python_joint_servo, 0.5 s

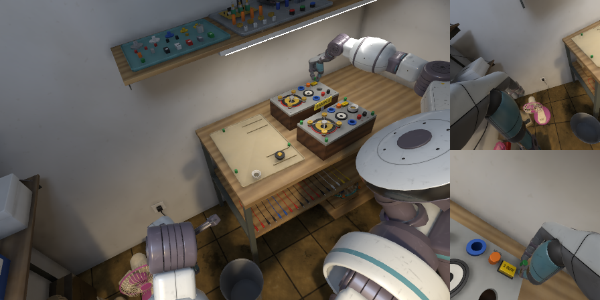R joints 143 73 -103 70 83 -58 17, 827 -736 132, 1 -1 -100, 95 -31 1, 2, tips 21 42 153, 25 73 155, 9 55 78. L joints 38 82 42 129 88 -98 33, 513 456 292, 0 0 -100, -100 0 0, 119, tips 21 14 152, 30 -130 154, 6 -130 154. Torso joints 270. Base. Camera 130 503 944, 59 -42 -69, -69 -71 -16
right.servo_j([2.494, 1.270, -1.796, 1.219, 1.447, -1.015, 0.302])
right.gripper.move(0.002)
right.move_thumb(0.021, 0.042, 0.153)
right.move_index(0.025, 0.073, 0.155)
right.move_middle(0.009, 0.055, 0.078)
left.servo_j([0.657, 1.426, 0.728, 2.248, 1.539, -1.718, 0.585])
left.gripper.move(0.119)
left.move_thumb(0.021, 0.014, 0.152)
left.move_index(0.030, -0.130, 0.154)
left.move_middle(0.006, -0.130, 0.154)
torso.move(0.270)
base.move(0.000, 0.000, 0.000)

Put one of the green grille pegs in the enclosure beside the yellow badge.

right.servo_j([2.493, 1.270, -1.796, 1.219, 1.447, -1.014, 0.303])
right.gripper.move(0.012)
right.move_thumb(0.021, 0.035, 0.153)
right.move_index(0.023, 0.082, 0.154)
right.move_middle(0.009, 0.053, 0.087)
base.move(0.000, 0.000, -0.001)
